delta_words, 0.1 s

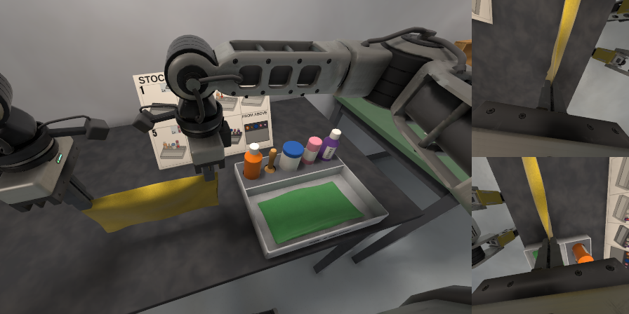R -55 306 239, -1 100 0, -28 0 96, 2. L -274 305 175, -1 100 0, 29 0 -96, 2. Base. Camera 511, 0 73 68, 100 0 0

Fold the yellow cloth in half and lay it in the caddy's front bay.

R right 52 down 1 away 9 tipaway 0 close 2 L right 51 down 1 away 9 tipaway 0 close 2 B500500500
